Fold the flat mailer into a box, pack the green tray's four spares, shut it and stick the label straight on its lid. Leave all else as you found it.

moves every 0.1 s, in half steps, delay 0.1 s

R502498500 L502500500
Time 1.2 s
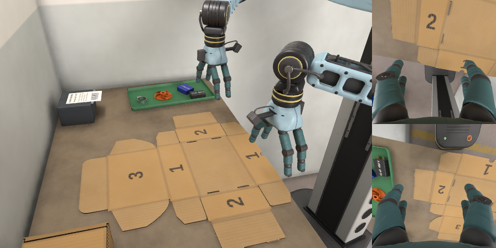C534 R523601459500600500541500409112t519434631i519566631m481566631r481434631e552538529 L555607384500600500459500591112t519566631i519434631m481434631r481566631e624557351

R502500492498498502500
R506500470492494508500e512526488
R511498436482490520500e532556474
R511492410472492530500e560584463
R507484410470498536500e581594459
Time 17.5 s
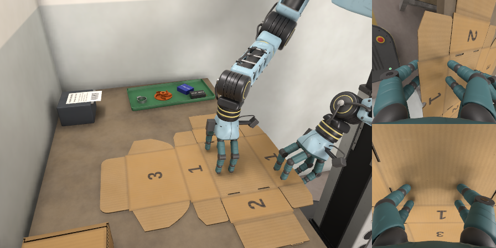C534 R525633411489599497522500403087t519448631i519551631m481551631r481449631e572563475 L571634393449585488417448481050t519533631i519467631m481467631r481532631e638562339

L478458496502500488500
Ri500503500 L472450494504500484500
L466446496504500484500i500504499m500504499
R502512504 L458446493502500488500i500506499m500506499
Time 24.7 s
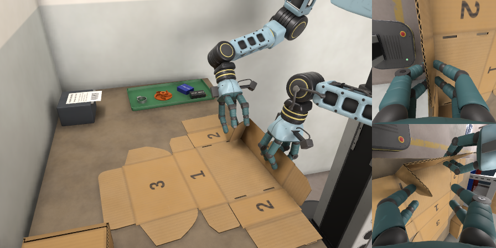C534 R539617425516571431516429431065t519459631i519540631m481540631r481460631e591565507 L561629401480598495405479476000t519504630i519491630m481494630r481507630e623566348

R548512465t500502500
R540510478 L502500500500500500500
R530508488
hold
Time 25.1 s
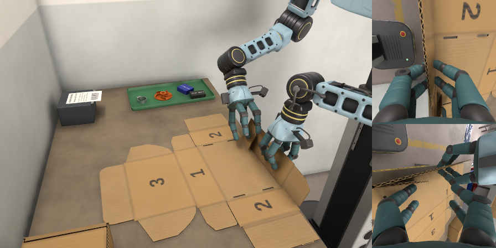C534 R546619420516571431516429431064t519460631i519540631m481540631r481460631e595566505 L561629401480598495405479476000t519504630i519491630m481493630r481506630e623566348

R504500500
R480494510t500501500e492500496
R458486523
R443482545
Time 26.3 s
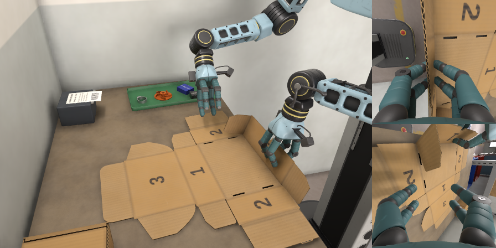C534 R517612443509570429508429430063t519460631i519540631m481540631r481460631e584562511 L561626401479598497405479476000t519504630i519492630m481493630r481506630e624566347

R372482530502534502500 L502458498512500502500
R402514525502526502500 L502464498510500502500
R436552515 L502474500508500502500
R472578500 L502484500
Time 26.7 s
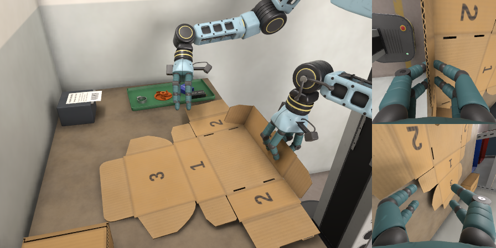C534 R498611448497570429496429430063t519460631i519540631m481540631r481460631e573559507 L561620401478598503406480474000t519504630i519492630m481493630r481506630e625565343

R492582486
R506568468
R513548454 L502502500
R517528442 L502518500496502500500
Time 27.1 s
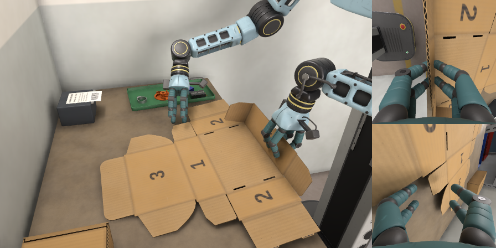C534 R495623446496570429496429430063t519460631i519540631m481540631r481460631e569560501 L561618401478597504406479474000t519505630i519492630m481493630r481506630e626564343

R517512438 L502538500490502498500
R517494446 L500554500486500498500
R513478458 L502556502484500496500
R512458460 L502542502
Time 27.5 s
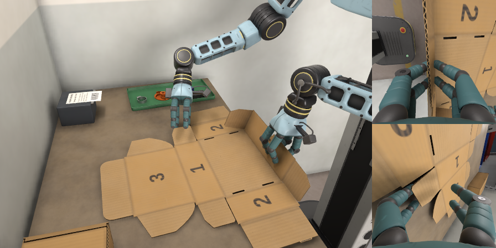C534 R498625437495571430496430429064t519460631i519540631m481540631r481460631e570561496 L561625401479598499405479475000t519505630i519492630m481493630r481506630e624565345

R513446452
R517446438 L502508500
R519456426 Lt499484491i500529481r500473482
R521478418
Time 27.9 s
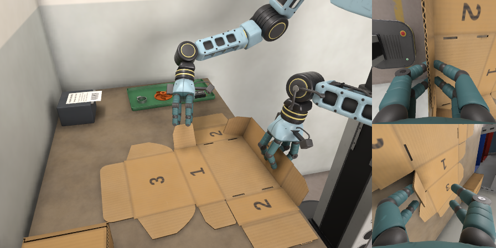C534 R500617429495571430496430429065t519459631i519540631m481540631r481460631e571562496 L561629401480598495405479476000t519505630i519492630m481493630r481506630e623566347

R521496416
R519518422
R517530432t500502501
R515536450
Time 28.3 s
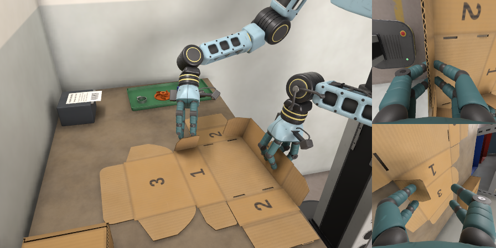C534 R503617415495571430496430429065t519459631i519540631m481540631r481460631e572563490 L561629401480598495405479476000t518505630i519492630m481493630r481506630e623566347

R510534464t500502500
R508524482
hold
R502504498 L502498500500502500500
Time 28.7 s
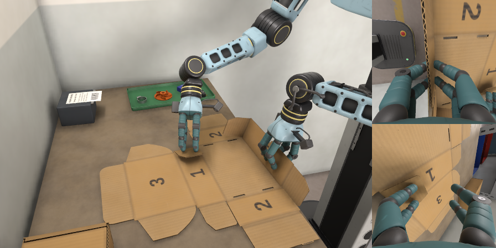C534 R504622410495571430496429429062t518461631i519540631m481540631r481460631e571563485 L561629401480598495405479476000t518505630i519492630m481493630r481506630e623566347

hold
R502500500t500499500
hold
R500490498500496500500
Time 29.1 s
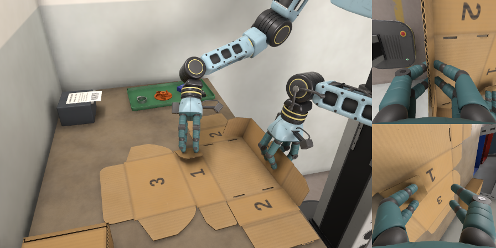C534 R504623409495571430496429429062t519461631i519540631m481540631r481460631e571563485 L561629401480598495405479476000t518505630i519492630m481493630r481506630e623566347

R494472496500490500500t500499500
R486458510500486500500t500499500
R480454540
R477464568t500499500
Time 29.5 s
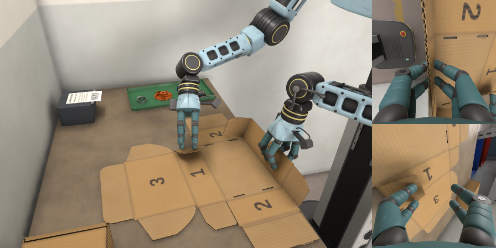C534 R503619410499571430499430429063t519460631i519540631m481540631r481460631e569562485 L561629401480598495405479476000t518505630i519492630m481493630r481506630e623566347

R477484584 L502500502t500484492m500527482r500472481
R479490592t500498500i500501500m500501500r500499500
R483482604t500499500
R487468612t500498500i500503500m500502500r500498500
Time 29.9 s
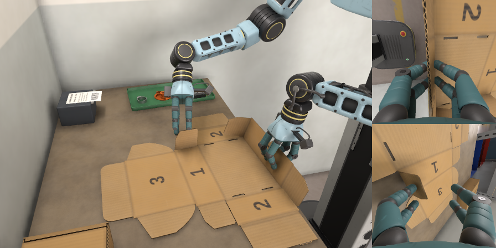C534 R499615423500571430500430429065t519459631i519540631m481540631r481460631e568561491 L561629401480598495405479476000t519505630i519492630m481493630r481506630e623566347

R493460618i500502500m500502500
R505460620500494500500t500498500i500503500m500503500r500497500 L502496500
R521464618500486500500t500498500e519488562 L502490500502500502500
R541470613500478500500t500497500i500503500m500503500r500497500 L502478500506500502500
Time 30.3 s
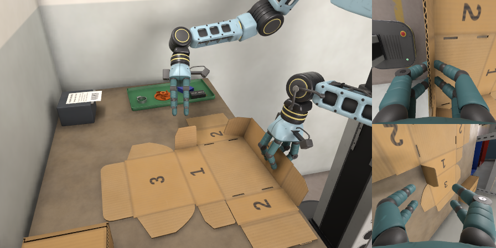C534 R498609443501571430501430429069t519458631i519542631m481542631r481458631e569559502 L561628401480598495405479476000t519505630i519492630m481493630r481506630e623566347

R559478607500470498500t500498500 L502466498510500502500
R571482603500464498500t500498500i500502500m500503500r500498500 L502458498512500504500e514496484
R577484601500460498500i500502500m500502500r500498500 L502458498512500504500
R565506587498466500500 L502462498510500504500
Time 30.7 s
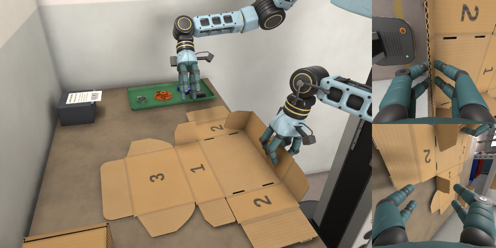C534 R507606461512571431512430430073t518455631i519545631m481545631r481455631e574557513 L561623401478598500405479475000t519505630i519492630m481493630r481506630e624565345

R541540559 L502468498508500502500
R520570528 L502478498
R510582502 L502488498504502500500
R510578480 L500496498
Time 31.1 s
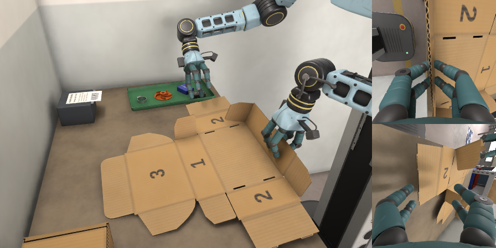C534 R513612470520570432521429433075t518455631i519546631m481545631r481454631e576556517 L561618401477597504406479474000t519505630i519492630m481493630r481506630e626565343

R514564462
R519544446 L502510500498500500500
R521524436502500500500 L502528500492500500500
R523500430 L502546500488500498500
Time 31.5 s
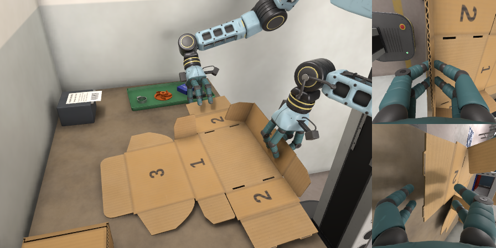C534 R515622464521570432521429433075t518455631i519546631m481545631r481454631e575558512 L561619401477597504406479475000t519505630i519492630m481493630r481506630e626565343

R523478428 L502558500484500496500
R523452426 L502550502486500496500
R525430426 L502532500
R527420422
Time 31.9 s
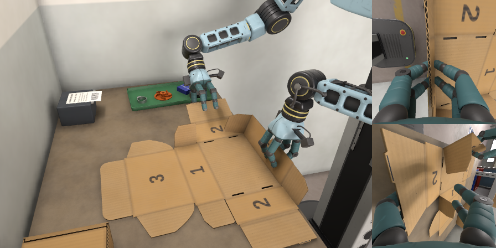C534 R518619453520571433521429432075t518455631i519546631m481546631r481453631e578560510 L561628401479598496405479476000t519505630i519492630m481493630r481506630e624566346

R529422414r500501500
R531434408r500502500
R529450406
R529466410
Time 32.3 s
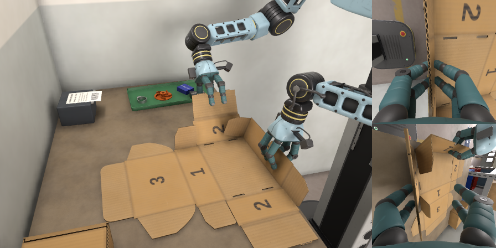C534 R523607439520571433521430432076t518454631i519546631m481546631r481453631e580561510 L561629401480598495405479476000t519505630i519492630m481493630r481506630e623566347

R527480414
R525488426t500501500r500502500
R519494444
R506496488
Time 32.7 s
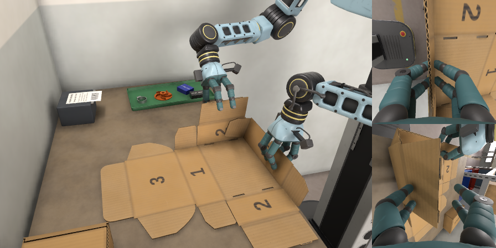C534 R527603426521571433521430432076t518454631i519546631m481546631r481454631e580563504 L561629401480598495405479476000t519505630i519492630m481493630r481506630e623566347

R489496546
R473498598r500503500
R462500630
R460496638500498502500t500501500i500499500m500499500
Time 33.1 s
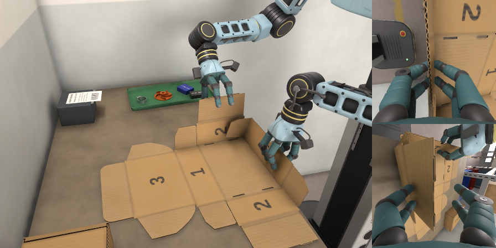C534 R525603433521571432521429432075t518454631i519546631m481546631r481454631e580563506 L561629401479598495405479476000t519505630i519492630m481493630r481506630e623566347

R462486630502494506500r500501500
R475478604506486514500t500503500i500497500m500497500r500504500 L502500500
R495476568512478524500t500510500i500486500m500486500r500515500
R516476536516470532500t500505500i500496500m500496500r500504500
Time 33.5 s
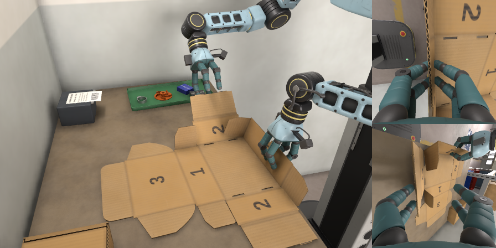C534 R519601453520572434527431433072t518456631i519544631m481544631r481457631e579558516 L561629401480598495405479476000t519505630i519492630m481493630r481506630e623566347

R528478514518466538500t500505500i500494500m500494500r500507500e518486528
R534478502518462538500t500511499i500486498m500486498r500514498
R536480496518462538500t500501500i500499500m500499500r500499500
R538482494516462538500t500502500i500497500m500497500r500502500
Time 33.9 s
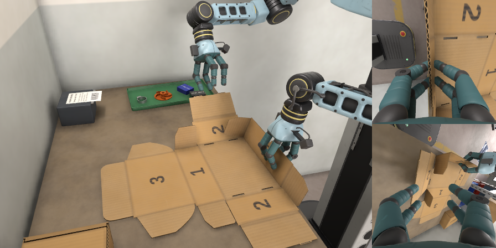C534 R523598456516582445552446434049t518467631i519532631m481532631r481469631e582555521 L561629401480598495405479476000t519505630i519492630m481493630r481506630e623566347

R538482494516464538500t500497500i500504500m500504500r500495500
R534484494514468534500t500501500i500501500m500501500r500499500
R528486494512474526500
R520492496508482518500t500501500
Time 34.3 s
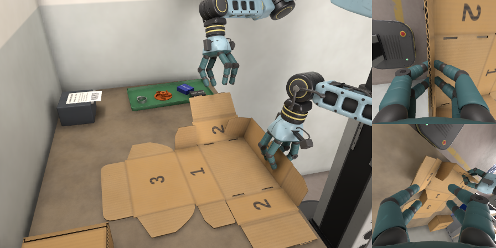C534 R528595456507589455574465443052t518465631i519534631m481534631r481466631e585552526 L561629401480598495405479476000t519505630i519492630m481493630r481506630e623566347

hold
hold
hold
hold
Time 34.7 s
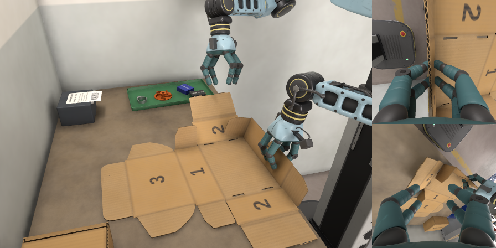C534 R530595456505590457579471447052t518466631i519534631m481534631r481466631e586551528 L561629401480598495405479476000t519505631i519492630m481493630r481506630e623566347

L502500500500500500500t500492496i500516492m500514493r500484492
Lt500501500i500501500m500501500r500501500
Lt500502500i500498500m500498500r500502500
Lt500502500i500497500m500497500r500503500
hold
Lt500501500
Lt500506500i500496500m500496500r500503500
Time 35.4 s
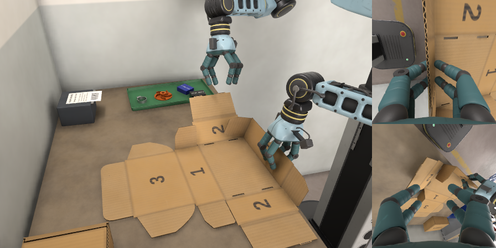C534 R530595456505590457579471447052t518466631i519534631m481534631r481466631e585551528 L561629401480598495405479476003t519508631i519489630m481490631r481509630e623566348

Li500495500m500496500r500504500
L502498498t500505500i500496500
Li500500501r500503501
Lt500504501i500498501m500496501r500505501
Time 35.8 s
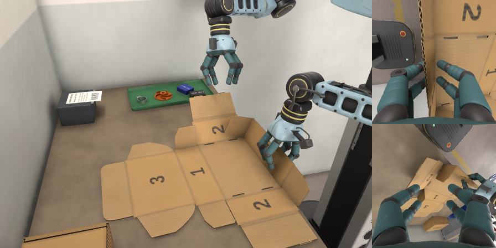C534 R530595456505590457579471447052t518466631i519534631m481534631r481466631e586551528 L561629401480598495405479476013t519513631i519485630m481486631r481513630e623566348

hold
Lt500503500
Lm500498500
Li500499500
hold
Lt500504500i500496500m500497500r500504500
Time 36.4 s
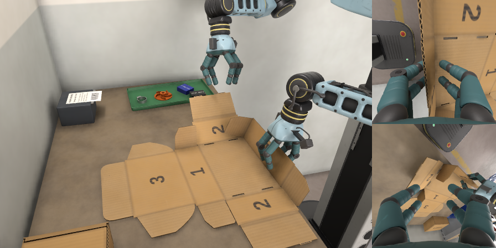C534 R530595456505590457579471447052t518466631i519534631m481534631r481466631e586551528 L561629401480598495405479476018t519517631i519483631m481482631r481517631e623566347

Lm500497500
Lt500503500r500503500
hold
R508502492502494502500 L504494500t500501500i500498500m500498500r500502500
R520508480508486508500 L506484500
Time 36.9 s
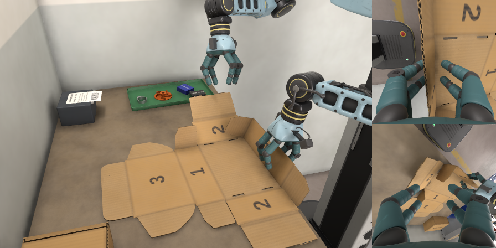C534 R530595456505590457579471447052t518466631i519534631m481534631r481466631e586551528 L561629401480598495405479476025t519521631i519479631m481480631r481521631e623566347

R536516464514472514500t500502500i500496500m500496500r500504500 L512470500500498500500t500504500i500496500m500496500r500504500
R553524449520460522500t500507499i500490498m500490498r500510499 L518454500500496500500
R563528437524452526500t500503500i500495500m500495500r500505500 L522442498502492500500t500505500i500495500m500495500r500505500
R569532431526446528500t500510498i500486497m500486497r500514497 L526436494504488500500e522500492
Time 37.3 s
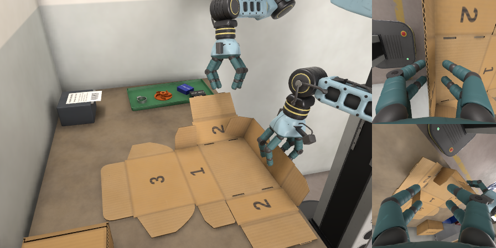C534 R534597451504593464587479456047t518468631i519531631m481531631r481469631e584552527 L562625401480598495405479475031t519524631i519476631m481477631r481524631e624566347

R571532429528446528500t500499501i500502501m500502501r500498501 L530434486510478500500t500505500i500495500m500494500r500505500
R573532429528444530500 L534434476518464498500
R573532431528444530500t500497501i500505501m500506501r500494501 L534438464524452498500t500504500i500495500m500495500r500505500
R573532431528444530500e493534434 L535444454530442498500t500503500
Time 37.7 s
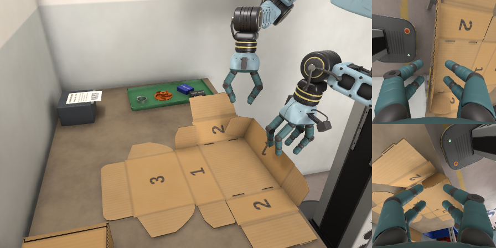C534 R545603440497598479598499483039t518472631i519526631m481526631r481474631e581556520 L567614400480598498409481464041t519529631i519472631m481471631r481528631e629565344

R567538433526446528500t500503499i500496499m500496499r500504499 L535452448532438498500t500504500i500496500m500496500r500504500
R559548437524450526500t500508498i500487497m500487497r500513497 L535456448534436498500
R541560449520460520500t500504500i500496500m500496500r500504500 L531462454530444498500i500497500r500503500
R518568464512474514500t500506500i500492499m500492499r500508499 L524470464524454498500e564470479
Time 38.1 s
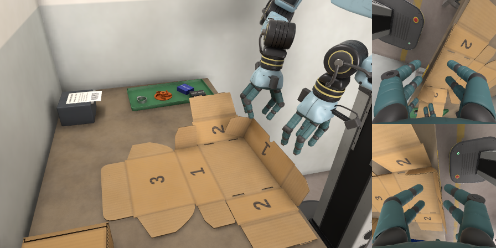C534 R556610430485598491598516515035t518474630i519525630m481525630r481475630e580561509 L572605392480598509426491434049t519533631i519468631m481467631r481532631e641561338

R498572480t500502502i500501502m500501502r500499502 L516480476516468498500
R488572490t500505499i500492498m500492498r500508498
R484564496t500501500i500501501m500501501r500499501 L504496496
R486552498500500500500t500505498i500493498m500493498r500507498
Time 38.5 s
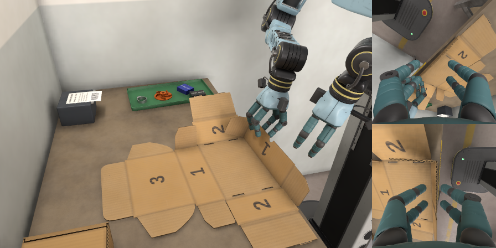C534 R557621425480598495594521527024t518479631i519519630m481520630r481480630e580563503 L575601387478596515442500419051t519534631i519466631m481467631r481534631e649557335

R490534498t500502501i500501502m500501502r500500502 L502498498504496498500t500501500m500499500
R496518498t500505499i500492498m500492498r500508498 L504498496510488496500
R500506500t500501501i500500501m500499501r500501501 L508498492520478490500t500502500i500498500m500498500r500502500
Rt500504499i500494498m500494498r500506498 L512500488532468484500
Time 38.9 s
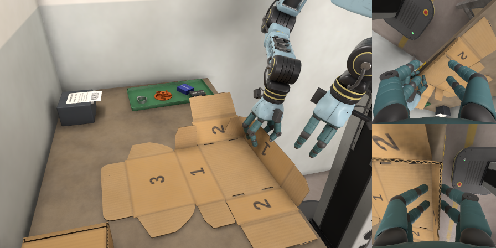C534 R555628424480598495594521527017t518483630i519516630m481516630r481484630e580564501 L575601387479596517444502417052t519534631i519466631m481466631r481534631e650557335

Rt500508497i500487495m500487495r500512495 L514498486540462478500t500502500i500498500m500497500r500502500
Rt500500501i500500501m500500501r500500501 L514498484544458477500m500498500
Rt500504499i500494498m500494498r500506498 L514498484544456477500t500502500i500498500m500497500r500502500e542486511
Rt500508497i500487494m500487494r500514494 L514500482544454477500m500498500e544488517
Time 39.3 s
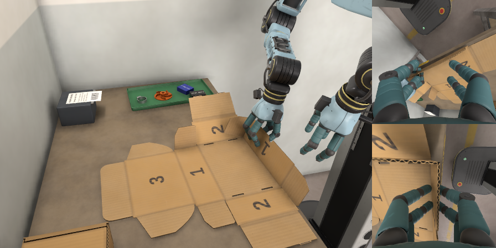C534 R555628424480598495594521527003t518489629i519508628m481508628r481491628e580564501 L577601385484593533463525411055t519536631i519464631m481464631r481536631e655554334

Rt500512495i500484492m500483492r500517492 L516502484544454475500t500502500i500497500m500498500r500503500e544488523
Rt500514493i500479488m500479488r500522487 L516506486546454475500t500502500e542488527
R502500502500498500500i500479487m500478487r500523486 L516516490546454477500t500502500i500497500m500498500r500503500e542490535
R504500504500496500500 L520530498546452477500t500502500r500502500
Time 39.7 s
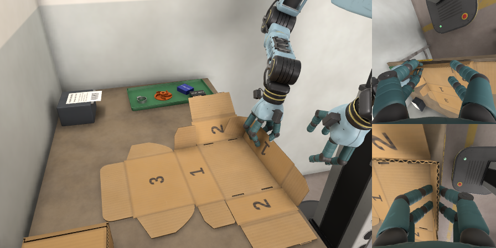C534 R555628424480598495594521526000t518492628i519506628m481506628r481493628e580564502 L580601383486584552491551415060t519538631i519462631m481462631r481538631e662552338

R506500510500492500500 L524552516538456480500
R512498518500488500500 L530578540528462486500
R514498520500488500500 L529588552514472492500
R512500518500488500500 L523578550506482496500
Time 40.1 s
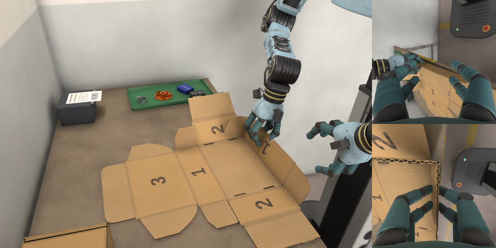C534 R555628425480598494593521530000t518492628i519506627m481506628r481493628e580563503 L583608385480572566518569430063t519540631i519460631m481461631r481540631e668551345

R508500512 L516552534
L508528518500494500500
hold
hold
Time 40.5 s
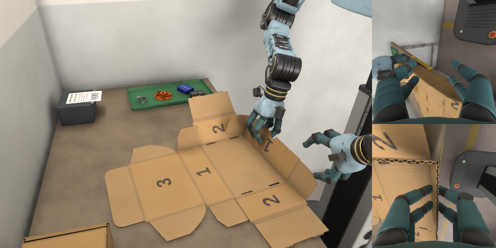C534 R557628428480598492592521534000t518492628i519506627m481506628r481493628e580562506 L586619391475571566525571434063t519540631i519460631m481461631r481540631e670552351

hold
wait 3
R500500502 L498500502
hold
hold
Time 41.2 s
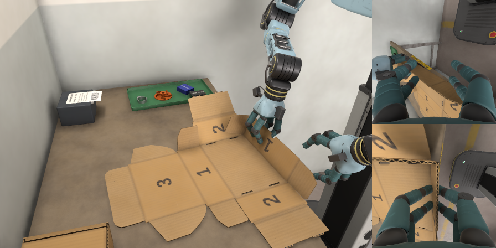C534 R557628428481598493592521534000t518492628i519506627m481506628r481493628e580562506 L586619392475571566525571434063t519540631i519460631m481461631r481540631e671552352

R500500500
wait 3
L502498502
L494500502e496506508
L456504491e464528504
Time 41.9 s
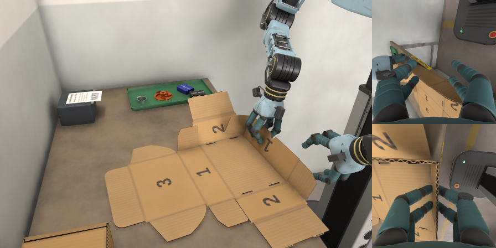C534 R557629428481598493592521534000t518492628i519506627m481506628r481493628e580562506 L585619392475571566525571434063t519540631i519460631m481461631r481540631e670552352

L412508475e426550495
L386506461
L381502455
L384496463
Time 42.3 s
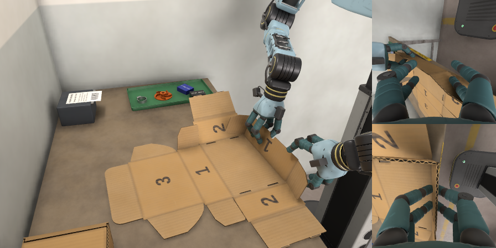C534 R557628428480598493592521534000t519493627i519506628m481505627r481491628e580562506 L572620388475570566525571434063t519540631i519460631m481461631r481540631e661559352

Rt500510495i500478486m500482488r500526485 L392492477
L414484503
L440478527
Rr500527483 L461480550
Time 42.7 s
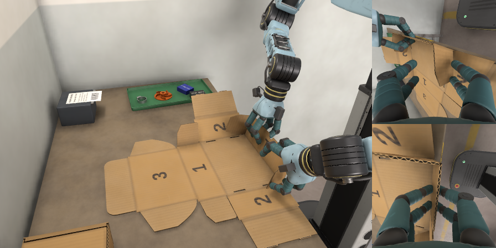C534 R557629428480598493592521534000t519493627i519506628m481504627r481491629e580562506 L555619385475570566525571434063t519540631i519460631m481461631r481541631e645564349

L475488566r500498500e478514534
L487500574
L501506574r500499500
L513510566t500498500
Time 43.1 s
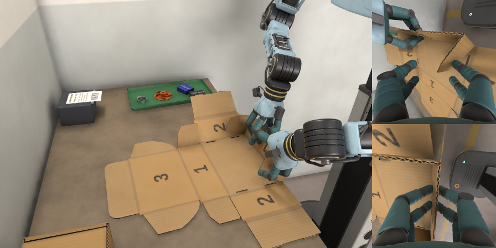C534 R557629428480598493592521534000t519493628i519506628m481505627r481491628e580562506 L551618395475571566525571434064t519541631i519460631m481461631r481540631e641567353

L521510556
L524510540
L520508526
Ri500478487m500479487r500525485
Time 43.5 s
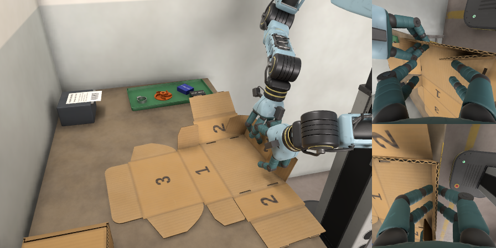C534 R557629428481598493592521534000t519493628i519506627m481505628r481492628e580562506 L554619403475571566525571434063t519540631i519460631m481461631r481540631e642567357

L504500500
L490492480
L479486456
L479484432
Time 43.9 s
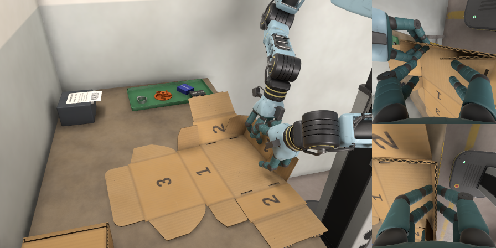C534 R557629428481598493592521534000t519492628i519506628m481506628r481492628e580562506 L554619403475571566525571434063t519539631i519460631m481461631r481540631e643567358

L485484412e490494464
L495478392e501488456
L497472380500496500500
R502492502498500500500 L482468374500490500500t500501500
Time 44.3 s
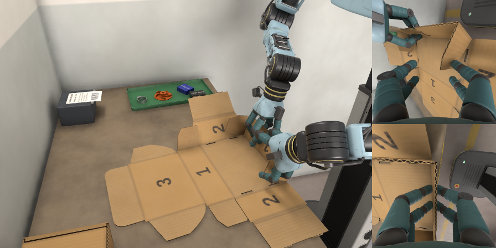C534 R557629428481598493592521534000t519492628i519506628m481506628r481492628e580562506 L551616388475571566525571434063t519539631i519460631m481461631r481540631e641566352

R502484502496500498500 L458470377500480500500
R502472502494500498500 L433472385500472500500
R500462502490500496500 L417476393500468500500
R500458502490500496500 L411476399498464500500
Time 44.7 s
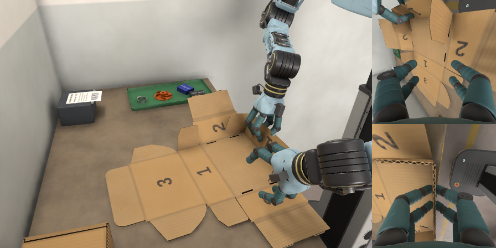C534 R557626428481598490592521534000t519492628i519505627m481506628r481493628e580562507 L544612368468570563533571438063t519540631i519460631m481461631r481540631e638564344

R502458502488498496500 L411484405498466502500
R502464502490498496500 L431516425498474502500
R502474502 L455552451
R502484502496500498500 L478576484
